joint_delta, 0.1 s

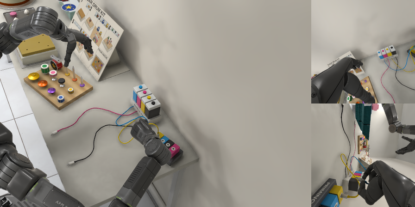R joints 50 74 -20 91 131 -63 -117, 561 -370 126, 77 26 -58, -22 97 14, 0, tips 18 35 106, 19 55 108, 7 45 62, -10 43 55, -22 41 50. L joints 130 -2 -59 71 69 -115 66, 500 -69 362, 0 0 -100, -100 0 0, 96, tips 15 12 123, 21 -106 124, 4 -106 125, -13 -107 122, -28 -104 102. Torso joints 140. Base. Camera -129 -888 1160, 57 40 -71, 64 -77 8

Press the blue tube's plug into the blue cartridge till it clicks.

R510439523388506454354500t502513493i503488492m500500500r500500500l500500500 L501500500500500500500500 B500500500
